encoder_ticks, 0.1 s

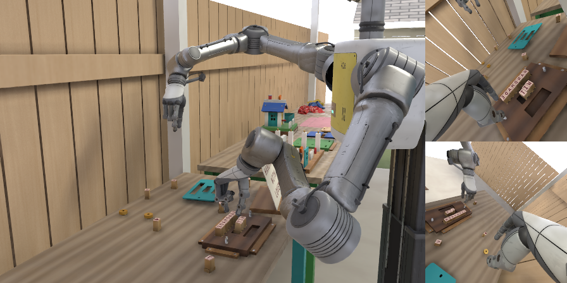R joints 91 74 -90 105 128 -49 -46, 618 -246 303, 0 -1 -100, 16 99 -1, 25, tips 14 22 134, 16 79 136, 7 48 80, -11 44 71. L joints 30 42 -67 139 15 -79 50, 430 56 114, 0 1 -100, -78 62 1, 14, tips 15 -30 134, 16 -72 135, 6 -47 77, -11 -44 70. Torso joints 840. Base. Camera 448 1145 543, 3 -98 -21, -100 -3 -1
3082,2890,1021,3238,3505,1490,1521,25,14,22,134,16,79,136,7,48,80,-11,44,71,2387,2522,1283,3627,2220,1144,2621,14,15,-30,134,16,-72,135,6,-47,77,-11,-44,70,840,0,0,2048

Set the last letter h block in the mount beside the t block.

3143,3003,888,3394,3283,1662,1896,25,14,23,134,16,79,136,7,47,80,-11,44,71,2414,2692,1316,3612,2413,1374,2421,14,15,-29,134,16,-72,135,7,-47,78,-11,-44,71,841,0,0,2048
